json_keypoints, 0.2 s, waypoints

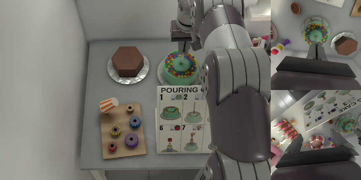R 340 -87 307, 0 0 -100, 55 83 0, 94. L 564 71 158, 0 0 -100, 24 97 0, 9. Base. Camera -1 359 1004, 47 -10 -87, -26 -97 -3
{"right": {"points": [340.2, -86.5, 426.6, 308.4, -134.2, 306.7, 371.1, -39.0, 306.4]}, "left": {"points": [564.2, 71.5, 278.4, 567.9, 85.2, 158.4, 560.9, 57.5, 158.4]}, "base": [0.0, 0.0, 0.000]}

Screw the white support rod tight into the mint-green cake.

{"right": {"points": [340.8, -86.4, 426.5, 308.9, -134.2, 306.7, 371.6, -39.0, 306.2]}, "left": {"points": [563.9, 71.7, 273.4, 573.5, 81.4, 153.4, 554.2, 61.6, 153.5]}, "base": [0.0, -0.2, 0.000]}
